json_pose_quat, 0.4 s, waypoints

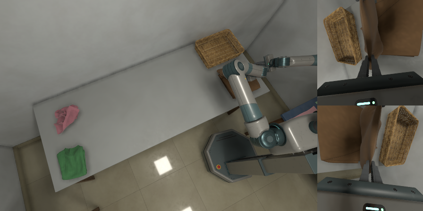R 669 -171 192, 50 10 -86, 85 16 51, 8. L 633 20 192, 50 9 -86, -85 -16 -51, 10. Base. Camera 74 888 1519, 31 -11 -94, -26 -97 3
{"right": {"position": [0.669, -0.171, 0.192], "rotation": [0.167, 0.615, 0.743, 0.203], "gripper": 0.008}, "left": {"position": [0.633, 0.020, 0.192], "rotation": [0.201, -0.743, 0.616, -0.169], "gripper": 0.010}, "base": [0.000, 0.000, 0.000]}

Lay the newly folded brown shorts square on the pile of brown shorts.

{"right": {"position": [0.552, -0.193, 0.104], "rotation": [0.236, 0.591, 0.716, 0.287], "gripper": 0.005}, "left": {"position": [0.516, -0.001, 0.104], "rotation": [0.289, -0.714, 0.592, -0.238], "gripper": 0.005}}
